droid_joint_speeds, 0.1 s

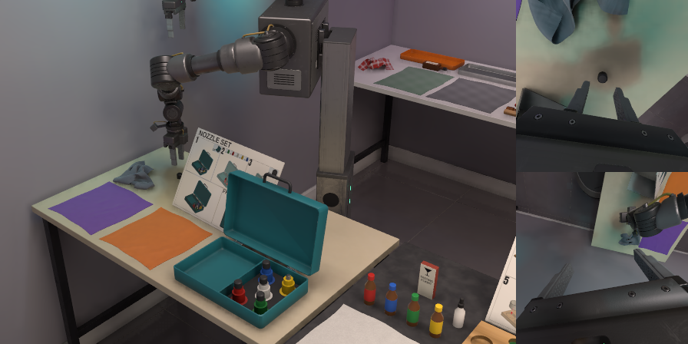R joints 147 -2 -144 95 -30 52 -172, 521 -86 551, 0 0 -100, 0 100 0, 110. L joints 78 3 -123 77 -55 -5 -23, 494 74 83, -1 0 -100, -15 -99 0, 44. Torso joints 918. Base. Camera -399 2181 1230, 23 -85 -47, -97 -25 -2

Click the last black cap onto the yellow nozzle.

[0.01, 0.01, 0.00, 0.01, 0.00, 0.00, -0.01, 0.00, -0.01, 0.00, -0.01, -0.02, 0.01, 0.00, -0.01, 0.60, -0.001, 0.000, 0.000, 0.00]
